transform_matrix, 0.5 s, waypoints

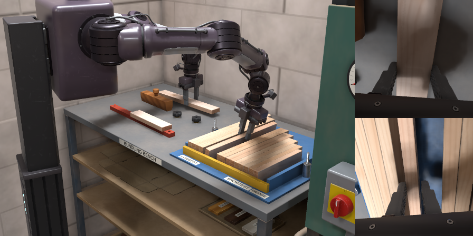R 590 -102 65, -7 24 -97, 25 -93 -25, 23. L 630 385 34, 0 0 -100, 96 27 0, 49. Base. Camera -259 -1314 685, 41 84 -36, 90 -44 -1
right matrix: 0.966 0.251 -0.065 0.590 0.259 -0.935 0.243 -0.102 0.000 -0.251 -0.968 0.065; gripper: 0.023
left matrix: -0.267 0.964 0.004 0.630 0.964 0.267 -0.005 0.385 -0.006 0.002 -1.000 0.034; gripper: 0.049
base: 0.000 0.000 0.000

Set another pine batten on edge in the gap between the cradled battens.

right matrix: 0.966 0.251 -0.065 0.590 0.259 -0.937 0.236 -0.102 -0.001 -0.244 -0.970 0.105; gripper: 0.043
left matrix: -0.168 0.985 0.049 0.621 0.986 0.169 0.002 0.367 -0.007 0.048 -0.999 0.124; gripper: 0.040
